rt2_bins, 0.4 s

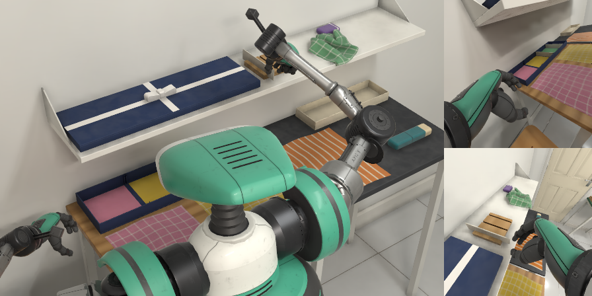R 552 -490 1164, 46 2 -89, 2 -100 -1, 16, tips 15 31 125, 24 63 126, 6 62 125, -10 40 66, -21 39 60. L 499 179 906, 1 -47 -88, -82 50 -27, 50, tips 15 -14 124, 24 -79 125, 6 -79 125, -10 -40 66, -22 -39 59. Base. Camera -730 531 2119, 67 -44 -60, -55 -83 0

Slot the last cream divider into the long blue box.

0 175 118 134 128 128 128 211 128 128 128 128 128 128 128 128 128 128 128 128 128 128 128 128 128 128 128 128 128 122 128 128 128 128 128 128 128 128 128 128 128 128 128 128 128 128 128 128
